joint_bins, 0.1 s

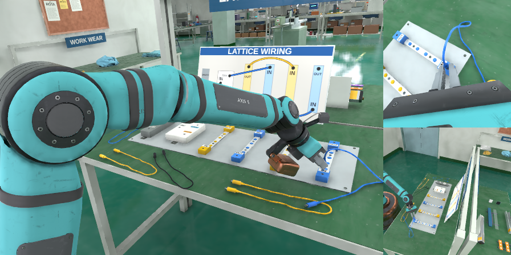R joints 29 13 99 -31 36 -131, 755 -466 61, 33 -54 -78, -85 -53 0, 11. Camera -28 -393 503, 85 36 -39, 35 -93 -9

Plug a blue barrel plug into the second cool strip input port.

128 128 129 127 127 129 0
